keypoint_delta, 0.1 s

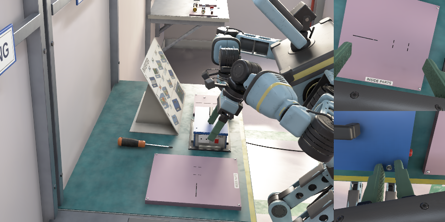R 251 806 1818, 0 100 0, -20 -1 98, 17. L 160 690 1396, -43 90 3, 8 0 100, 110. Base. Camera 877, 1 41 91, 100 -3 0

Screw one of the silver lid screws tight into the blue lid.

R500500500517500508483500492 L500500500 B500500500
